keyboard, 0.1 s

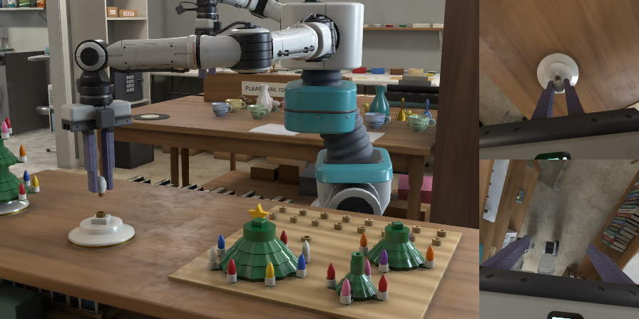R -101 171 1953, 0 100 0, 17 0 99, 128. L -281 330 1200, 0 100 0, 77 0 64, 22. Base. Camera 1203, 0 23 97, 100 0 0

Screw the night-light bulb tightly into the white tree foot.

L> f1 x4
